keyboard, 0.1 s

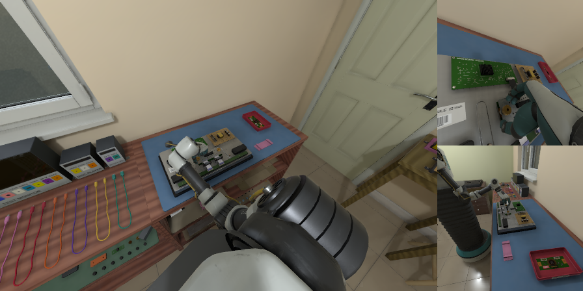R -109 621 501, 0 100 0, 25 0 97, 42, tips 14 18 124, 24 75 125, 6 75 125, -10 41 64, -22 39 57. Base. Head -46 46. Camera 713, 0 72 69, 100 0 0

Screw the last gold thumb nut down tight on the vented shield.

> r8
